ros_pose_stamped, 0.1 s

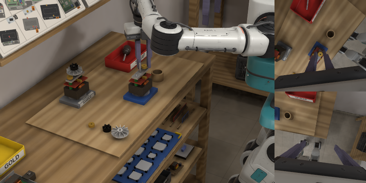R 355 -153 205, 0 0 -100, 0 -100 0, 128. L 485 203 127, 0 0 -100, -77 -64 0, 25. Base. Camera -198 1517 955, 40 -74 -54, -89 -46 -3
right_pose: {position: {x: 0.3552, y: -0.1531, z: 0.2052}, orientation: {x: -1.000, y: 0.000, z: 0.000, w: 0.000}}
right_gripper: {position: 0.1280}
left_pose: {position: {x: 0.4848, y: 0.2029, z: 0.1269}, orientation: {x: -0.905, y: 0.425, z: 0.000, w: 0.001}}
left_gripper: {position: 0.0251}
base: {forward: 0.0000, left: 0.0000, turn_left: 0.000}

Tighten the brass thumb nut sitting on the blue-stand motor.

right_pose: {position: {x: 0.3551, y: -0.1531, z: 0.2047}, orientation: {x: -1.000, y: 0.001, z: 0.000, w: 0.000}}
left_pose: {position: {x: 0.4848, y: 0.2029, z: 0.1269}, orientation: {x: -0.979, y: 0.202, z: 0.001, w: 0.001}}
base: {forward: 0.0001, left: 0.0000, turn_left: 0.000}
